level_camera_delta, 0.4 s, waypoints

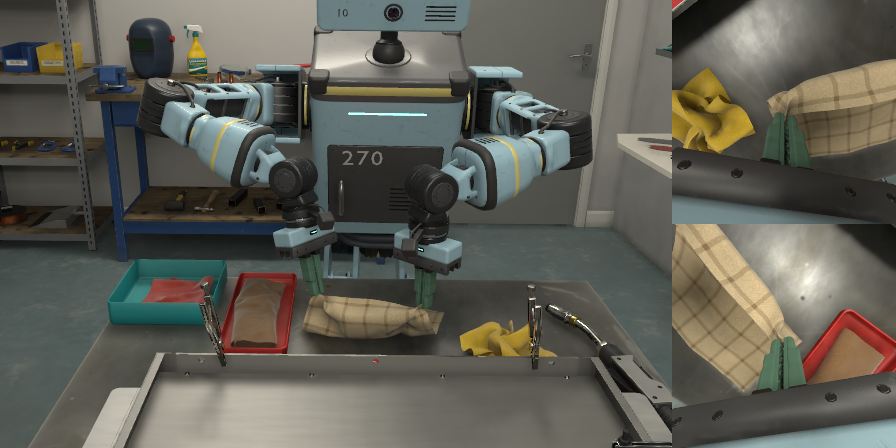R -33 564 1125, 19 96 -18, -68 0 -73, 2. L 162 563 1079, 0 100 0, -75 0 66, 2. Base. Camera 659, 0 36 93, 100 -1 0

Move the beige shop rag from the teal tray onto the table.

R515518572494520494502 L516518569500525500498 B500500500
